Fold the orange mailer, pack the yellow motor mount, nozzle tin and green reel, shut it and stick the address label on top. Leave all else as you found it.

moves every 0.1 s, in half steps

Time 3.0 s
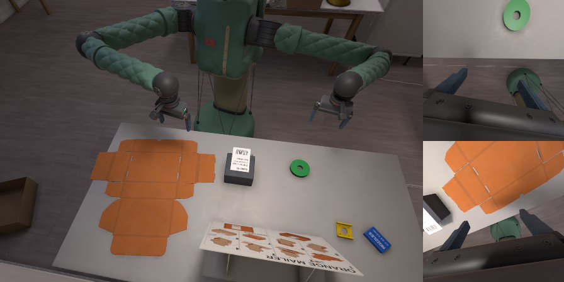C555 R457692409500600500407500536110e362651491 L614701417500600500407500536110e693686507

R498498503 L499496502
R498496503 L498494503
R499490502e509498491 L498488503e498488493
R500482503e509490491 L499482504e499480494
R499474504e508482493 L500474503e499470494
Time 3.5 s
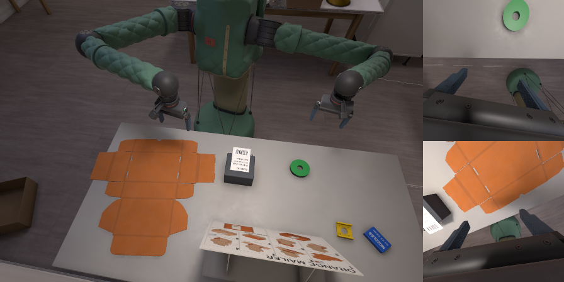C555 R457690409500600500407500536110e362650491 L614699417500600500407500536110e693684507

R499468504e508476493 L500468503e498466493
R499460502e509470491 L499458502e497462490
R499452502e509466491 L498452503e497458490
R498452503e509466491 L498454503e497458490
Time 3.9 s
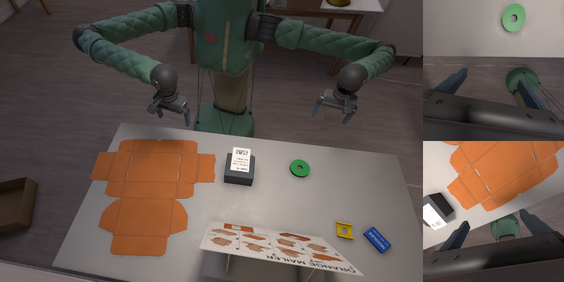C555 R457683409500600500407500536110e362643491 L614692417500600500407500536110e693678506

R498456503e509466491 L498456503e497456490
R498462503e507470490 L499460502e498458493
R500458503e507466490 L499458502e498456493
R500452503e509460491 L500452503e498450493
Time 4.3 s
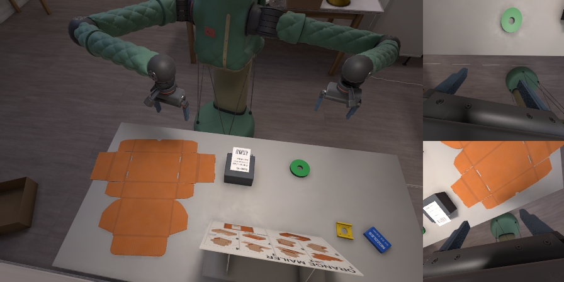C555 R457674409500600500407500536110e362635491 L614683417500600500407500536110e693670506

R499456504e509462491 L499454504e499452494
R498458503e508466493 L499458504e498456493
R499458502e509466491 L498456503e497456490
R499460502e509468491 L499458502e497456490
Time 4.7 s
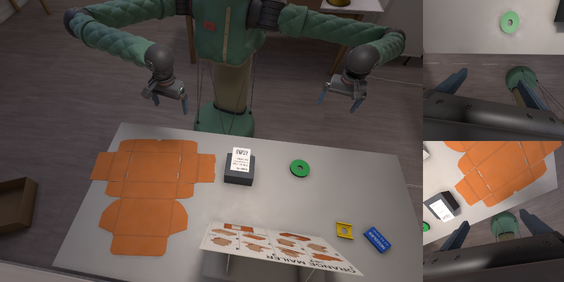C555 R457665409500600500407500536110e362626491 L614675417500600500407500536110e693661506

R498464503e507470490 L499462502e498458493
R498458503e507466490 L498460503e498456493
R499452504e509460491 L498452503e498450493
R499452504e509460491 L499450504e499448492
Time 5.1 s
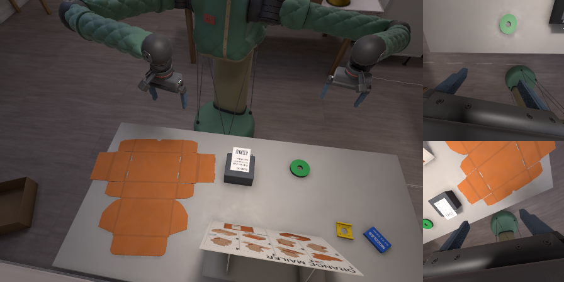C555 R457657409500600500407500536110e362617492 L614666417500600500407500536110e693652506

R499458504e509466491 L499456504e499454492
R499460502e510468490 L498458503e499458492
R499458502e510468490 L499460502e497456490
R498464503e507470490 L499462502e498458493
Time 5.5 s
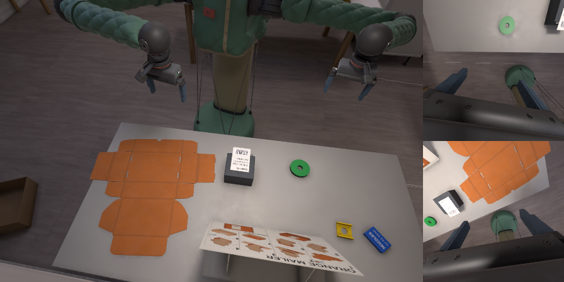C555 R457649409500600500407500536110e362609492 L614658417500600500407500536110e693644506

R499456504e509464491 L498456503e499454492
R499458504e509466491 L499456504e499456492
R499462504e510472490 L499462504e499460492
R498466503e508474489 L499464504e499462492
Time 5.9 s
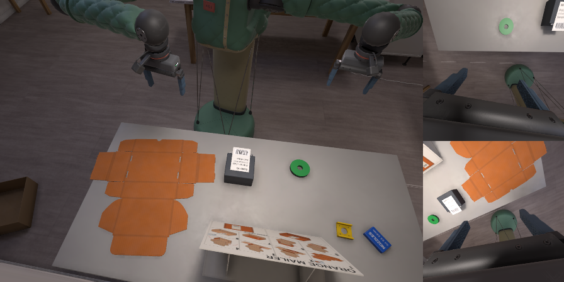C555 R457641409500600500407500536110e362601492 L614650417500600500407500536110e693637506

R499458502e510466490 L498458503e497454490
R499460502e509466491 L499458502e499454492
R499460504e509470491 L498460503e497458490
R499460504e509470491 L499460504e497460490
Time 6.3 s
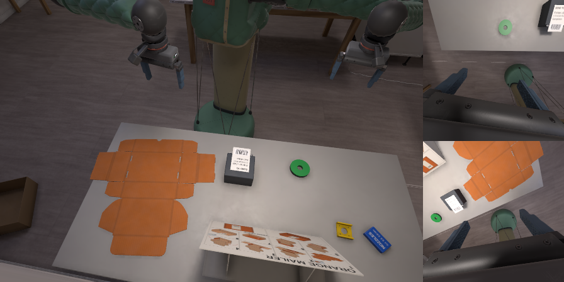C555 R457633409500600500407500536110e362594492 L614642417500600500407500536110e693629506

R498462503e510470490 L498462503e497460490
R498464503e508472489 L498464503e499460492
R498458503e508464489 L498456503e499452492
R499452504e510460490 L499450504e499446492
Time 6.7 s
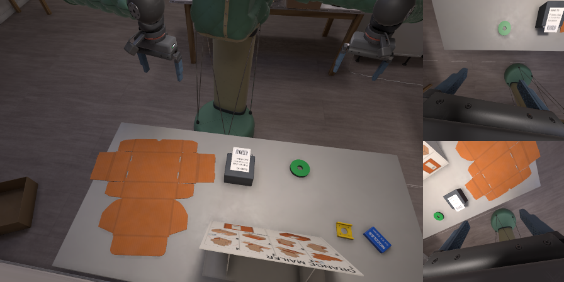C555 R457625408500600500407500536110e362586492 L614635417500600500407500536110e693621506

R499454504e510462490 L499454504e499450492
R499456504e510464490 L499454504e497452490
R498456503e510462490 L499454502e497450490
R498454503e510462490 L499454502e497450490
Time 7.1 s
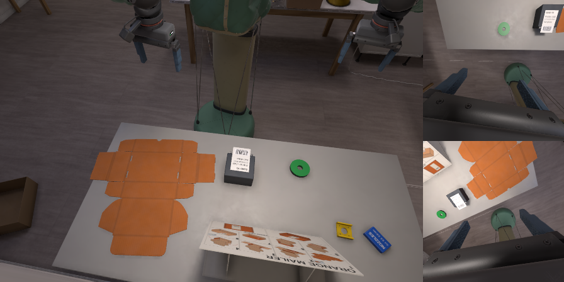C555 R457616409500600500407500536110e362577492 L614626417500600500407500536110e693612506

R499452504e510462490 L498452503e497450490
R499454504e510462490 L498452503e497448490
R499460504e510464490 L499458504e498450493
R498466503e508468489 L499466504e499452494
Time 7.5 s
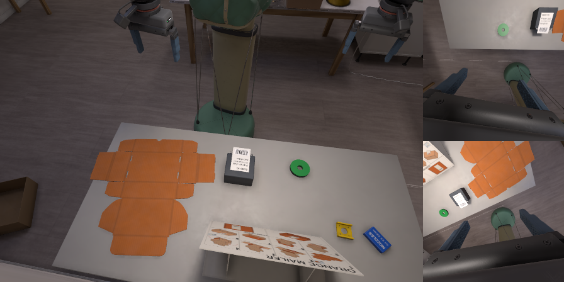C555 R457608409500600500407500536110e362568492 L614617417500600500407500536110e693603507

R498474503e510478490 L499474504e496462495
R499484504e510488490 L498482503e497476490
R499492504 L498490503e497488488
hold
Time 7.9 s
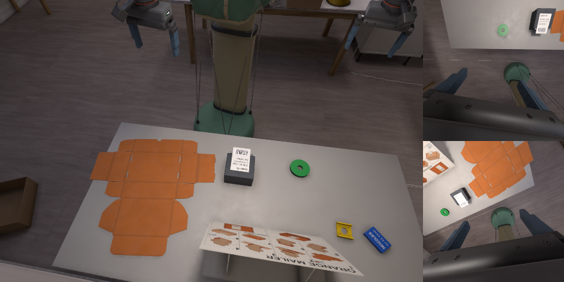C555 R457604409500600500407500536110e362564492 L614614417500600500407500536110e693598507

hold
hold
hold
B501499501
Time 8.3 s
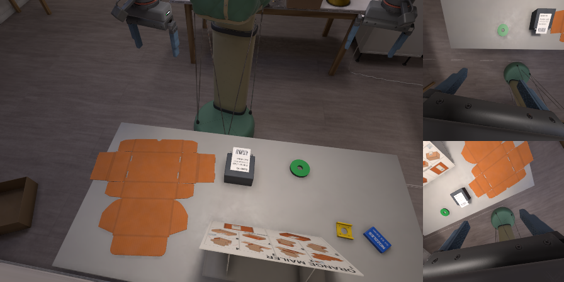C555 R457604409500600500407500536110e362564492 L614614417500600500407500536110e693598507

B503493504
B507484509
B512475514
B516466519
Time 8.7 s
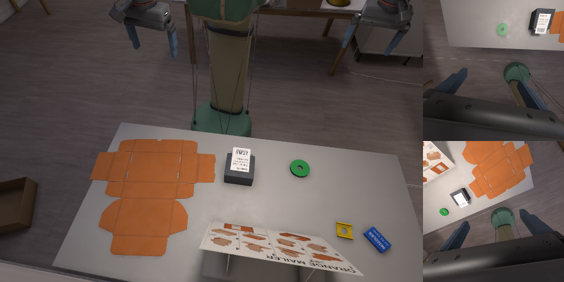C555 R455604407500600500406500533110e357564488 L611614419500600500406500533110e688598510

B519458523
B523450527
B527445530
B528442533
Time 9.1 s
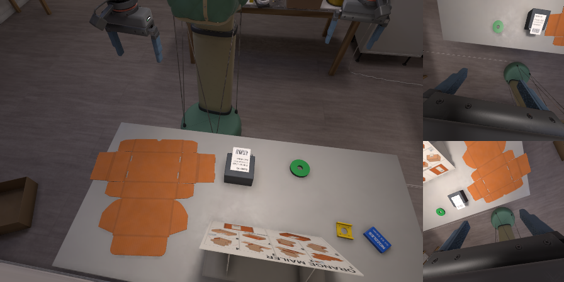C555 R444604400500600500403500526110e342564474 L599613426500600500403500526110e671598522

B529439534
B531436535
B531437535
B530439535
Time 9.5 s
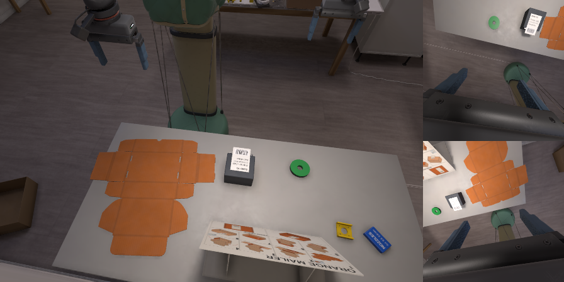C555 R436604391500600500401500515110e327564454 L587613433500600500401500515110e648598536

B528442532
B526445530
B523451527
B519460523
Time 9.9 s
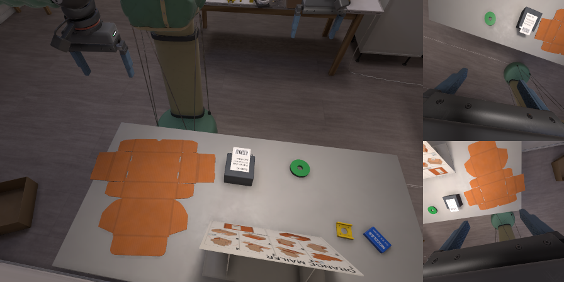C555 R427604383500600500400500507110e314563435 L575613437500600500400500507110e627599546

B515468518
B511476514
B507486508
hold
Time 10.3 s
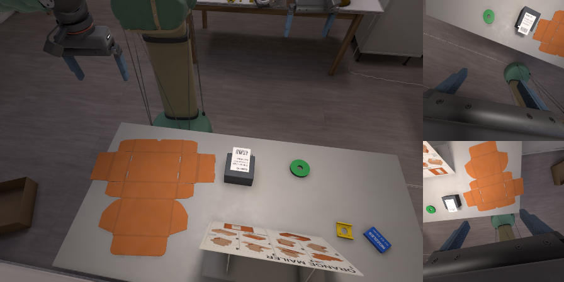C555 R426604379500600500400500504110e309563426 L571613439500600500400500504110e617599551

hold
hold
hold
hold
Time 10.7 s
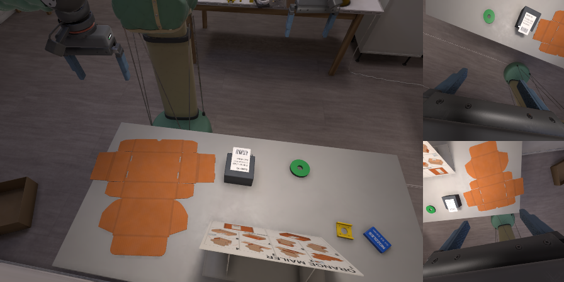C555 R426604380500600500400500504110e308563426 L572614439500600500400500504110e616599550

hold
hold
hold
hold
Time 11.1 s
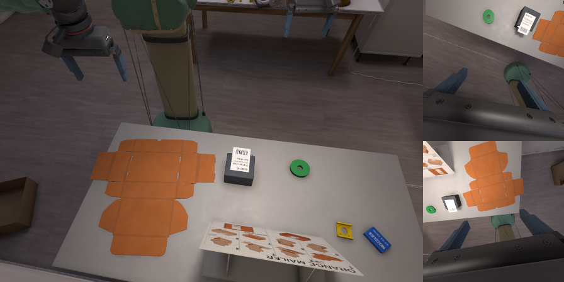C555 R425604379500600500400500504110e308564427 L571613438500600500400500504110e617598550

R499496504
hold
hold
L496498502
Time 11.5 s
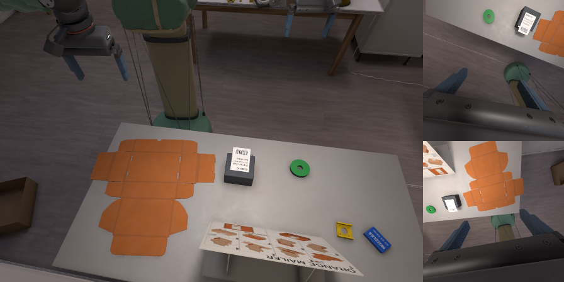C555 R426604379500600500400500504110e308564427 L571614439500600500400500504110e617598550

R496498502 L496500502
L499502502500498500500
L502504501500498503500
L502504501500498503500
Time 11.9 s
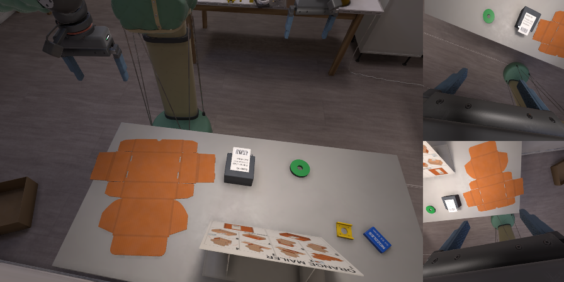C555 R425604379500600500400500504110e308564427 L572615438499600501400499503110e616599550

L502506501499498502500e500504493
L502508501499496502500e500506493
L502508501500496503500e500504490
L502510501500496503500e500504493
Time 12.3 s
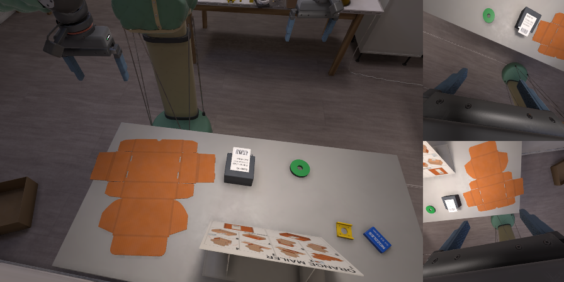C555 R426604379500600500400500504110e308564427 L573617438497600501400497500110e616601551

L500512500500496503500e500504493
L503514500499496504500e499506492
L503516500499496504500e499508494
L503518500499496504500e499508494
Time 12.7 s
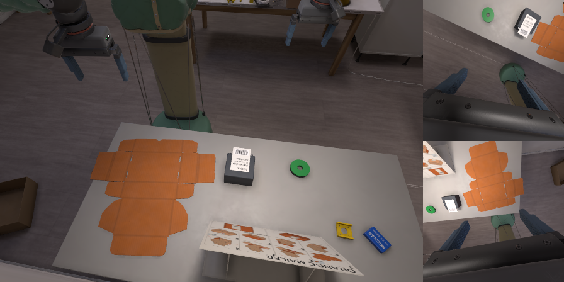C555 R425604379500600500400500504110e308564427 L573621437494600500400494497110e616604551

L502518497500494503500e500508490
L502520497501494506500e500506493
L502524497501494506500e498508489
L500526497501496506500e499512492
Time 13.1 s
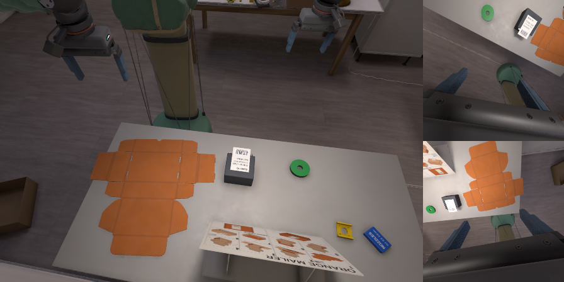C555 R425604379500600500400500504110e308564426 L575627436491600501401491493110e615608552

L499524494499496504500e498512489
L499528494501494506500e500510493
L498530493500494507500e498514489
L495532494500494507500e497518488
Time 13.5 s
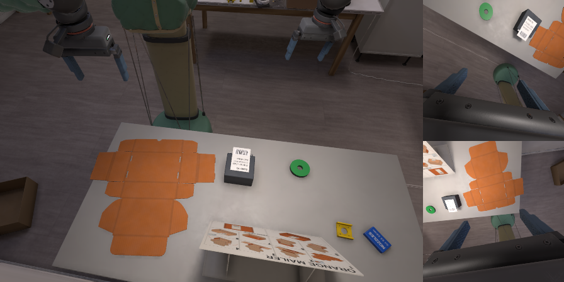C555 R425604379500600500400500504110e308564427 L575633434486599501402486489110e615613552

L493532492500494507500e497518488
L493534490500494507500e497512483
L491536489500496507500e497516483
L488536489501496508500e497516480
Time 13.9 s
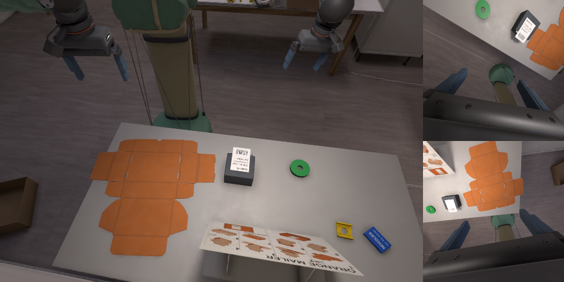C555 R425604379500600500400500504110e308564427 L573642431480598500403481486110e613619551

L487536488501494508500e495518479
L483538485501494506500e497516478
L482542484500496507500e495520476
L479542482501496508500e494522474
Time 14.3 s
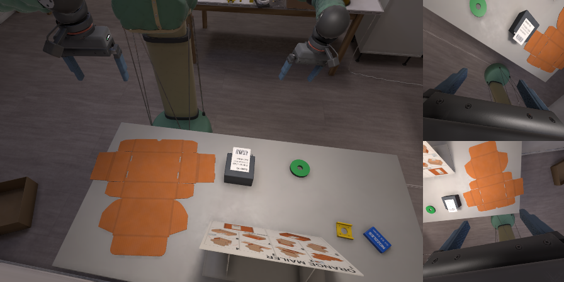C555 R425604379500600500400500504110e308564427 L570651428475597501405475482110e612626548

L477540481501496508500e494520471
L473542480501498508500e494518468
L468542479501498508500e494520468
L465540477500498507500e492522464
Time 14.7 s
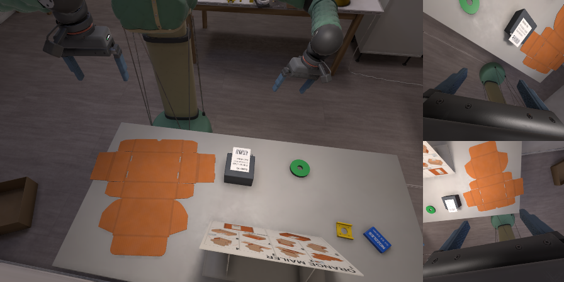C555 R425604379500600500400500504110e308563427 L565661422469595502407470479110e609633544

L463540476501498506500e491524461
L460540476502498507500e489524457
L456542473501498508500e487528456
L456538473500498507500
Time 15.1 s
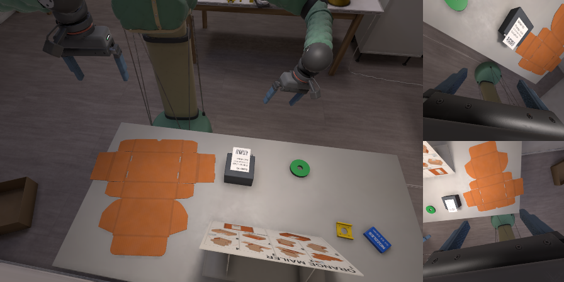C555 R425604379500600500400500504110e308564427 L556670416464593503409466478110e607638537

L453538473501500506500
L448536472501502506500e480530446
L444536469501502506500e480530446
L444532469501500506500e477530443
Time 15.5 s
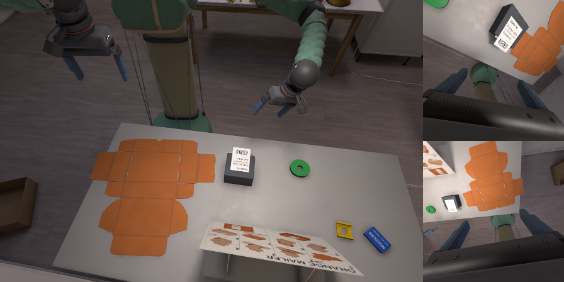C555 R425604379500600500400500504110e308563427 L546679409461592504410462478110e605643529

L442532470502500504500e475532442
L441530469502502504500e475530440
L438530467500504503500e474528437
L439526468500504503500e473524438
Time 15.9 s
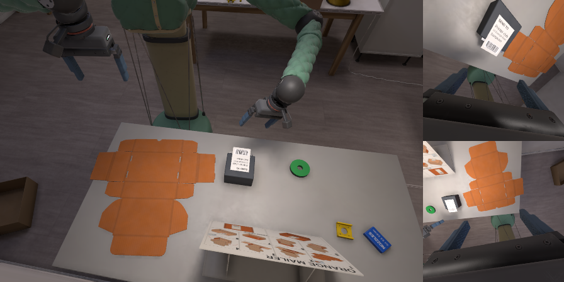C555 R425604379500600500400500504110e308564427 L534686402458591507411460479110e601647518

L438524470e473522438
L435522470500504503500e472520437
L435520470e471516434
L437518471500504500500e471512434
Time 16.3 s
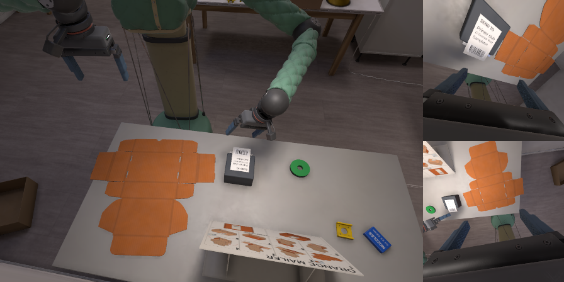C555 R425604379500600500400500504110e308563427 L521691395457590508411459481110e597649507

L436518473498504499500e471510434
L438516472500506497500e471506434
L440514474500506497500e470502433
L440512474500504497500e468502435
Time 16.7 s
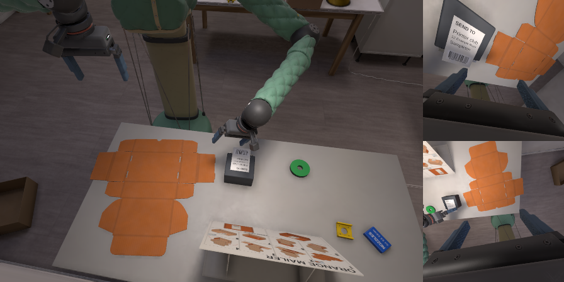C555 R425604379500600500400500504110e308563427 L508695389459591510409461485110e593648496

L443512476498504496500e470498436
L446510475498506496500e470494436
L448508477498506496500e470490436
L451506479499504494500e470488439
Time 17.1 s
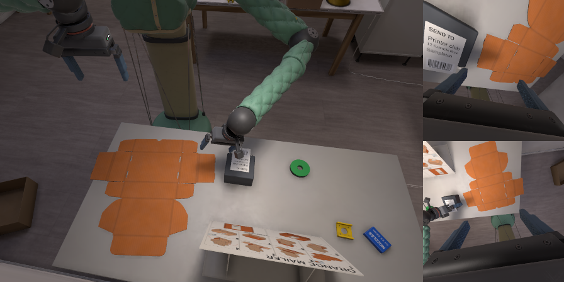C555 R425604379500600500400500504110e308563427 L497698383463592511407464488110e588646484

L454506479498504493500e469488440
L458506479498504493500e470486443
L460504481498506493500e471482442
L464504481498504493500e471482444
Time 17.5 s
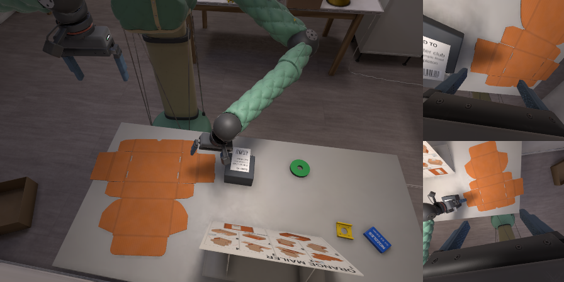C555 R425604379500600500400500504110e308563426 L488700378468594511405468492110e584641474

L467502481498504493500e470480446
L470500480497504490500e469478448
L473500483497504490500e471476449
L477500483496504492500e473476453
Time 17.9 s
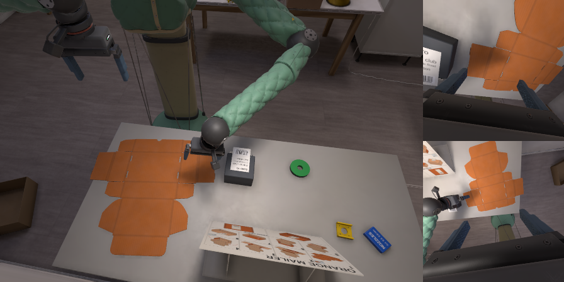C555 R425604379500600500400500504110e308563426 L483702374474596511404474495110e580635465

L480500483496504492500e473474453
L483498483497502490500e471474454
L486498482497502490500e472476457
L487496483496504492500e474476461
